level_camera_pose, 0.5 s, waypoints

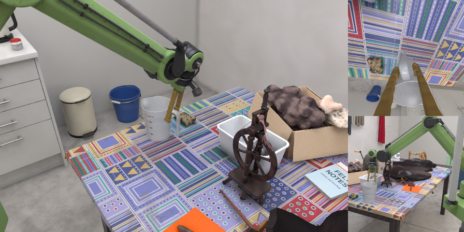R -22 597 950, -24 96 15, -54 0 -84, 38. Camera 1494, -1 53 84, 100 2 0
R494649488476596515446500416038

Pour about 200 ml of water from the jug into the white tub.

R494649488476596515446500416000
